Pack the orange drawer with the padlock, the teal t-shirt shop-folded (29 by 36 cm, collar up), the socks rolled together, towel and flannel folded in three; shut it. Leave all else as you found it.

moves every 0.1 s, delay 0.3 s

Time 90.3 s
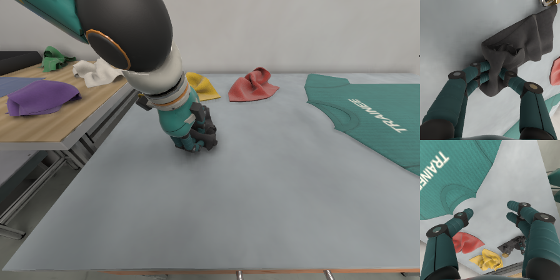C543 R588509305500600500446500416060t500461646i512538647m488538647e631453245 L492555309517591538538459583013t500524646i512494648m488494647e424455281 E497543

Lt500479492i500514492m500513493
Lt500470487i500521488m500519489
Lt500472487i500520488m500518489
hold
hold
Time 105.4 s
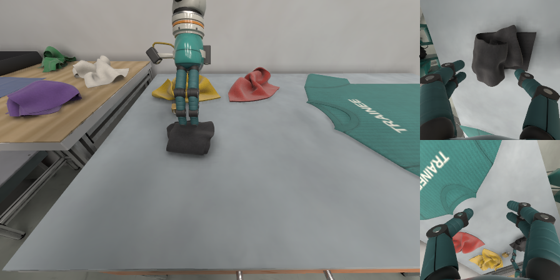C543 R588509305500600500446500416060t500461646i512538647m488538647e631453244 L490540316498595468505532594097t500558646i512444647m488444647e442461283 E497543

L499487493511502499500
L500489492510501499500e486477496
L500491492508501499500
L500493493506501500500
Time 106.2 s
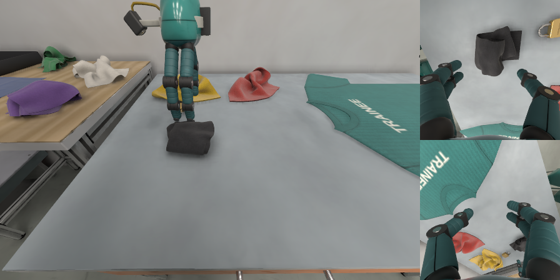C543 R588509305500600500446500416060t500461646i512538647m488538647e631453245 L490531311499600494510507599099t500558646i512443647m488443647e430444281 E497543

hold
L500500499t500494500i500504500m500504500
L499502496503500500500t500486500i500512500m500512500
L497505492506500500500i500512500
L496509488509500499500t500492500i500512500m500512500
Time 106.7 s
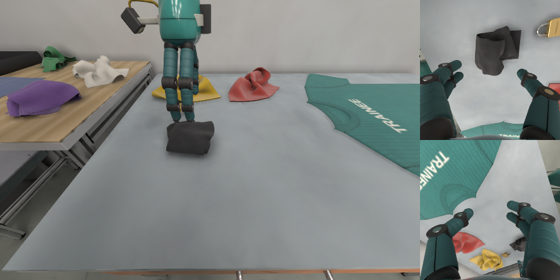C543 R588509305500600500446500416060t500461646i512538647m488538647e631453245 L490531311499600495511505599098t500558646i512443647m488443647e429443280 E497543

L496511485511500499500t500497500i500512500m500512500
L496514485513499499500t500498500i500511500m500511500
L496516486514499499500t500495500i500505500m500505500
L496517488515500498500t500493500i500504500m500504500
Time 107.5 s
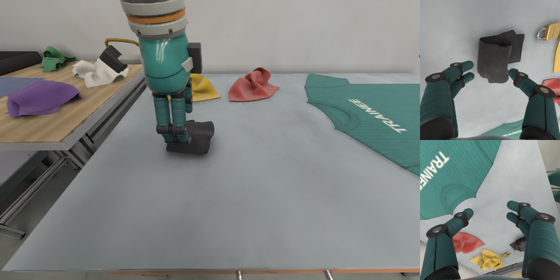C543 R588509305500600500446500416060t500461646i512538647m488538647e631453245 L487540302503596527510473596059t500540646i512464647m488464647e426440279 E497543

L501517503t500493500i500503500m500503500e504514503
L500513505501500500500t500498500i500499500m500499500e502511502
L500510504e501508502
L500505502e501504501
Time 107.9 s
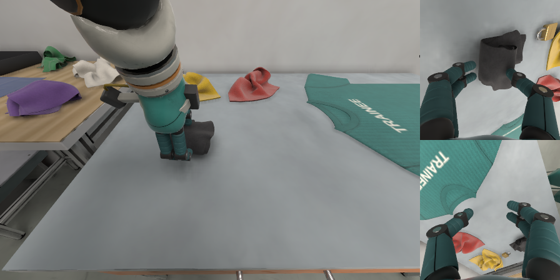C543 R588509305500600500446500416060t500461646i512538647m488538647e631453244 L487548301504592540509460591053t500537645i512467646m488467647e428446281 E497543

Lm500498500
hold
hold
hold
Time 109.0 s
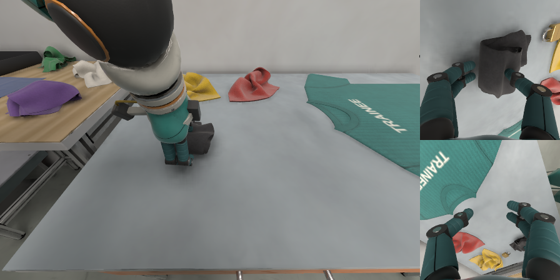C543 R588509305500600500446500416060t500461646i512538647m488538647e631453245 L487552303504591540510459591052t500535645i512467646m488466646e429449281 E497543

L500504500
L500503500
L500500500
hold
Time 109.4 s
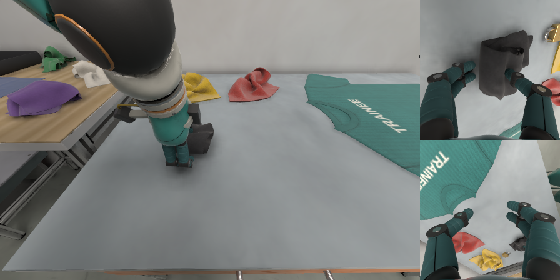C543 R588509305500600500446500416060t500461646i512538647m488538647e631453245 L487554303504591540510459591051t500535645i512467646m488467646e429450281 E497543

Li500499501
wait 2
Lt500500501i500499500
Lt500495500i500505500m500505500
L500501501
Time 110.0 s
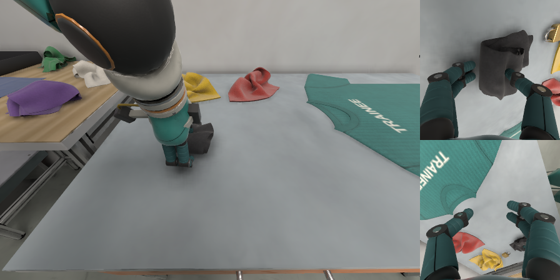C543 R588509305500600500446500416060t500461646i512538647m488538647e631453245 L487553303504591540510459591052t500535646i512467647m488466646e429450281 E497543

Lt500495500i500505500m500505500
L501501501t500495500i500505500m500505500
L501502501t500495500i500505500m500505500
Lt500495500i500505500m500505500
L500501501t500495500i500505500m500505500
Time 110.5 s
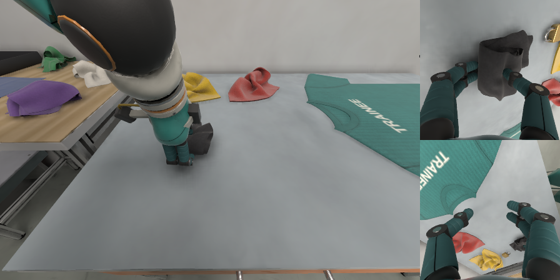C543 R588509305500600500446500416060t500461646i512538647m488538647e631453245 L487554303504591540510459591040t500529646i512473647m488472647e429450281 E497543

L500502501t500495500i500505500m500505500
L500502501t500494500i500506500m500505500
Lt500494500i500506500m500505500
L500501501t500494500i500506500m500505500
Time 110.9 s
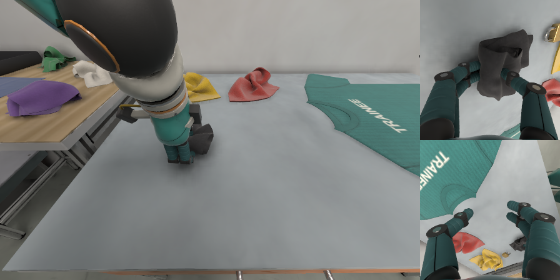C543 R588509305500600500446500416060t500461646i512538647m488538647e631453245 L487554304504591540510459591031t500526646i512477647m488477647e429451282 E497543

L500502501t500493499i500506499m500505500
L500502501t500493499i500507499m500505500
L500502502t500498499m500505500
L500503502i500506500m500505500
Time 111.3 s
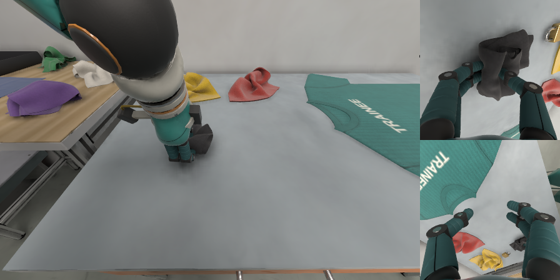C543 R588509305500600500446500416060t500461646i512538647m488538647e631453245 L488555304504591540510459591021t500521646i512483647m488483647e429451282 E497543

Li500506500m500506500
L500502502i500506500m500506500
L500502502t500498499i500507499m500506499
L500503501i500507499m500507499
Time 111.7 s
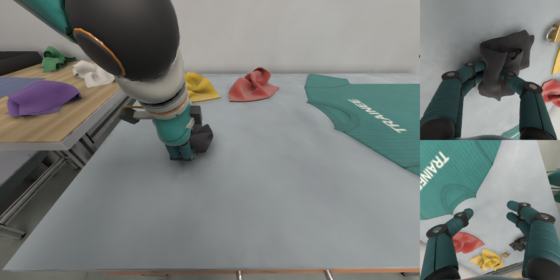C543 R588509305500600500446500416060t500461646i512538647m488538647e631453245 L488555304504591540510459591019t500523646i512487647m488486647e429452282 E497543

Lt500498499i500507499m500507499
Lt500498499i500507499
Li500507499m500506499
Lt500498499i500507499m500506499
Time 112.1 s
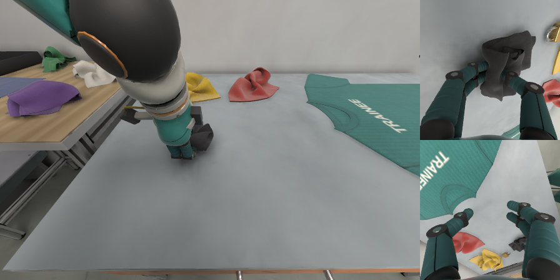C543 R588509305500600500446500416060t500461646i512538647m488538647e631453245 L488555305504591541510459591017t500525646i512491648m488491647e429452282 E497543

Li500507499m500506499
Li500503499m500502499
Lt500486496i500509495m500507496
Lt500476491i500516491m500515492
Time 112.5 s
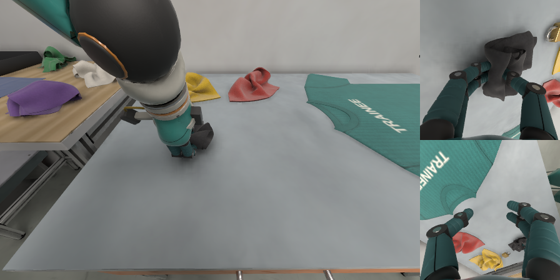C543 R588509305500600500446500416060t500461646i512538647m488538647e631453245 L488555305504591541510459591016t500528646i512496648m488495647e429452282 E497543

Lt500469487i500521488m500520489
hold
L500501501
hold
hold
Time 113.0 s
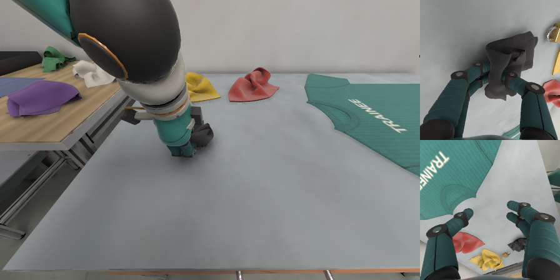C543 R588509305500600500446500416060t500461646i512538647m488538647e631453245 L488556305504591541510459591006t500522644i512498646m488499645e429452282 E497543

hold
L498500497
L497499494499501500500
L495499490498501500500
L493498487498502500500
L492497485498502501500e493493498
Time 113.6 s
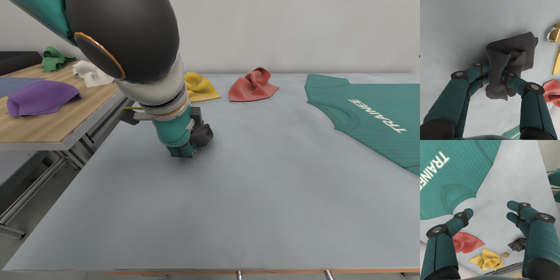C543 R588509305500600500446500416060t500461646i512538647m488538647e631453245 L487555303505592540510460591006t500522644i512498646m488499645e428452281 E497543

L491497484497502501500e494492498
L490498484497502500500e492494497
L489499485497502500500
L488499485497502501500
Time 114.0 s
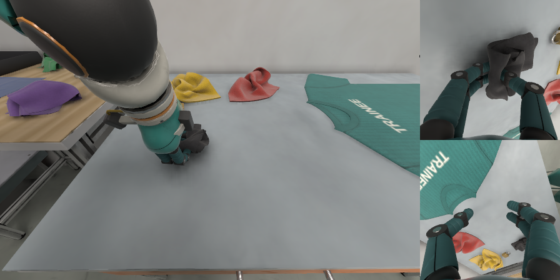C543 R588509305500600500446500416060t500461646i512538647m488538647e631453245 L484554297505593537513463592006t500521644i512498646m488499645e425449281 E497543

L487499484497502501500
L485499483497502501500
L483500483
L482500483498502500500e485496494
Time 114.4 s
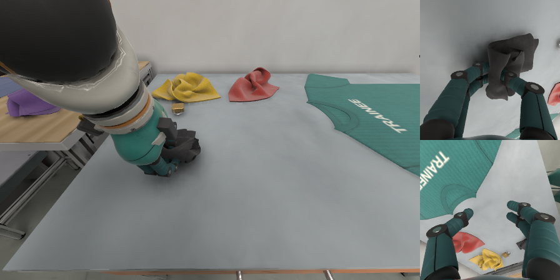C543 R588509305500600500446500416060t500461646i512538647m488538647e631453245 L479554290506594533516467593006t500521644i512498646m488499645e420448279 E497543

L482500484497502500500
L482499485497502501500i500520489
L481500484497502501500
L481500485497501501500
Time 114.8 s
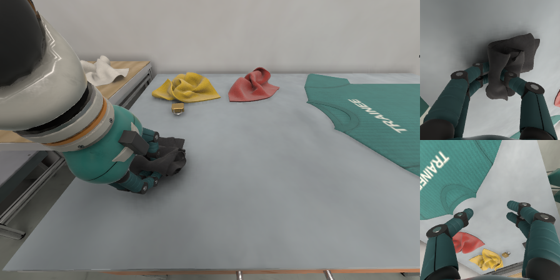C543 R588509305500600500446500416060t500461646i512538647m488538647e631453244 L471553283506595529518470594006t500521644i512498646m488499645e413446277 E497543

L483500486497501501500e487495493
L485500487497502501500e489494493
L486500489497502500500e489495493
L488500491497502500500
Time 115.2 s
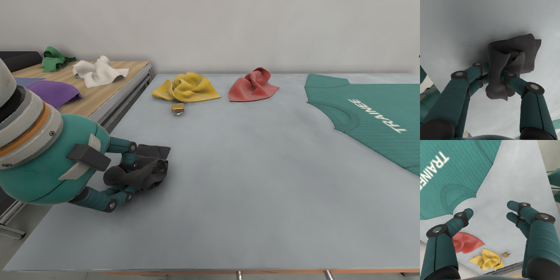C543 R588509305500600500446500416060t500461646i512538647m488538647e631453245 L462553275505597524521475595006t500521644i512498646m488499645e406445273 E497543

L491499493497502501500
L494498496497501501500
L497498498495501501500
L499496501492500502500e505488499
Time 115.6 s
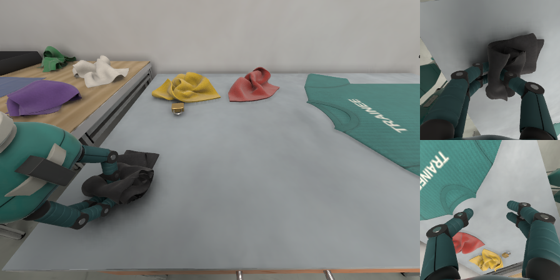C543 R588509305500600500446500416060t500461646i512538647m488538647e632453245 L457553272505598521523479595006t500521644i512498646m488499645e402443270 E497543

L500492504489499503500e506487499
L500489505488499503500e508484500
L501489505488499503500m500518490e506488500
L501490506488499503500i500521488e501497499
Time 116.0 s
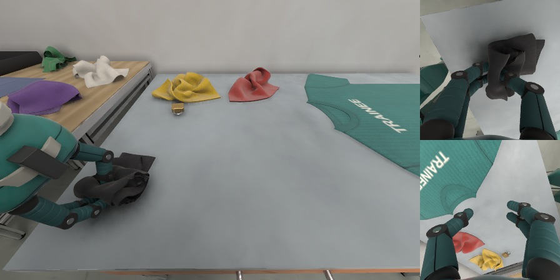C543 R588509305500600500446500416060t500461646i512538647m488538647e631453244 L456551272502599510523490597006t500521644i512498647m488499645e403438270 E497543

L500491507488498502500
L500494506487497502500
L501494508488497502500
L501495509488497502500
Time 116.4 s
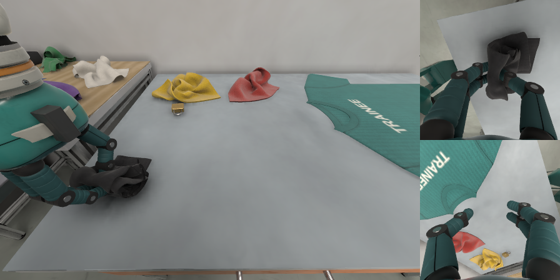C543 R588510305500600500446500416060t500461646i512538647m488538647e631453245 L456546275498599490520511597005t500520644i512497647m488498646e404436269 E497543

L500495509488497502500
L500497510488497502500
L500498511488497502500
L500499511488496501500
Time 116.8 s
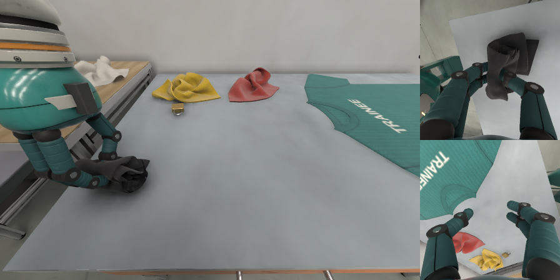C543 R588510305500600500446500416060t500461646i512538647m488538647e631453245 L456544278496596472515529595005t500520644i512497647m488498646e406438271 E497543

L500500511488495501500
L500502511489495501500
L499503512489495501500
L499503512490495500500
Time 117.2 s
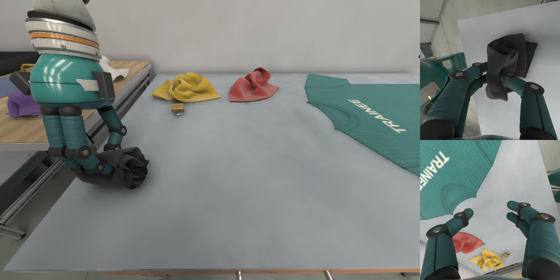C543 R588510305500600500446500416060t500461646i512538647m488538647e631453245 L457543283496589455508545589005t500519643i512497647m488498646e409445274 E497543

L499504511491496500500
L499504509493497501500
L500503506495498501500
L500502503497499500500
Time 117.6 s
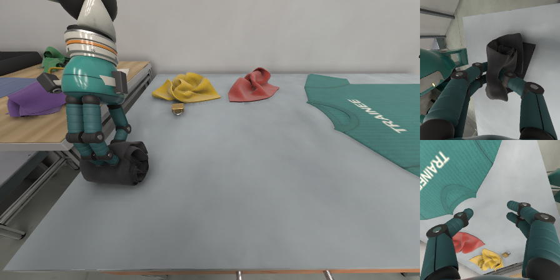C543 R588510305500600500446500416060t500461646i512538647m488538647e631453244 L456545287499582443503557582005t500519643i512497647m488498646e413453277 E497543

hold
hold
hold
hold
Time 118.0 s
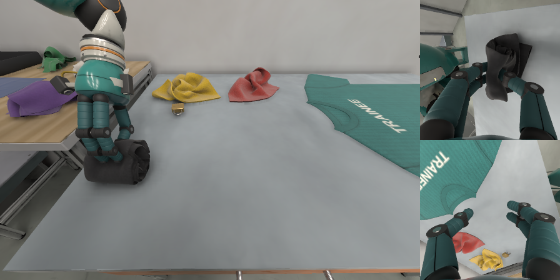C543 R588510305500600500446500416060t500461646i512538647m488538647e631453245 L456545288500579439501561579005t500519643i512497647m488498646e415456278 E497543

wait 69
L500500502499500500500
L499500504497500500500
L499502506495500500500
L500503508494500500500
L500503509493500501500
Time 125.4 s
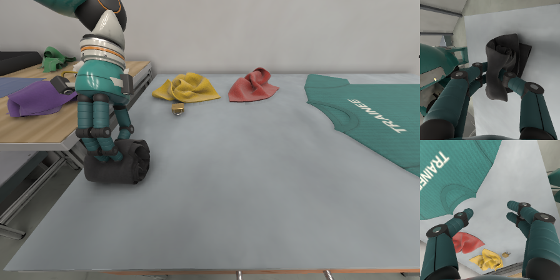C543 R588510305500600500446500416060t500461646i512538647m488538647e631453245 L456545289500579438501562579005t500519643i512497647m488498646e416457279 E497543

L500503509493500501500
L500504508495500500500
L500504507
L500504506
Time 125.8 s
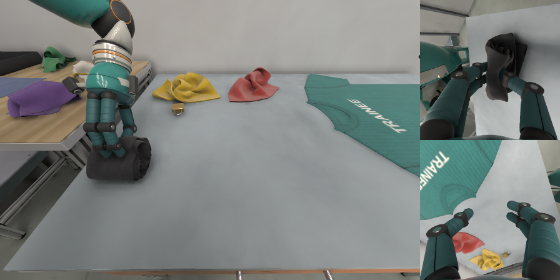C543 R588510305500600500446500416060t500461646i512538647m488538647e631453245 L456546292499572431500569572005t500519643i512497647m488497646e422464280 E497543

L500505506501500500500
L499504505
L499503503501500500500
L500502501
